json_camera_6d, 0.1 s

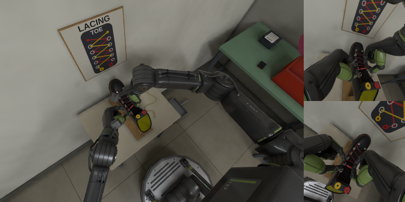R -74 14 662, 14 67 72, -61 -52 60, 0, tips 18 39 107, 19 51 109, 7 44 67, -10 42 60, -22 41 54. L -113 42 642, 53 -24 82, 75 59 -31, 6, tips 14 -31 125, 16 -60 125, 6 -44 68, -10 -41 60, -22 -40 54. Base. Camera 800, 11 -42 -90
{"right": {"position": [-0.074, 0.014, 0.662], "rotation": [-0.782, 0.526, -0.335, -0.607, -0.519, 0.602], "gripper": 0.000, "thumb": [0.018, 0.039, 0.107], "index": [0.019, 0.051, 0.109], "middle": [0.007, 0.044, 0.067], "ring": [-0.010, 0.042, 0.060], "little": [-0.022, 0.041, 0.054]}, "left": {"position": [-0.113, 0.042, 0.642], "rotation": [0.410, -0.770, -0.488, 0.746, 0.592, -0.307], "gripper": 0.006, "thumb": [0.014, -0.031, 0.125], "index": [0.016, -0.060, 0.125], "middle": [0.006, -0.044, 0.068], "ring": [-0.010, -0.041, 0.060], "little": [-0.022, -0.040, 0.054]}, "base": [0.000, 0.000, 0.000]}

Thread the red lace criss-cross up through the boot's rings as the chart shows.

{"right": {"position": [-0.069, 0.013, 0.656], "rotation": [-0.789, 0.427, -0.441, -0.614, -0.545, 0.571], "gripper": 0.000, "thumb": [0.018, 0.042, 0.106], "index": [0.019, 0.048, 0.106], "middle": [0.007, 0.044, 0.067], "ring": [-0.010, 0.042, 0.060], "little": [-0.021, 0.041, 0.054]}, "left": {"position": [-0.113, 0.038, 0.632], "rotation": [0.406, -0.796, -0.450, 0.731, 0.578, -0.363], "gripper": 0.007, "thumb": [0.015, -0.031, 0.125], "index": [0.015, -0.060, 0.125], "middle": [0.006, -0.044, 0.069], "ring": [-0.010, -0.041, 0.061], "little": [-0.022, -0.040, 0.055]}, "base": [0.000, 0.000, 0.000]}
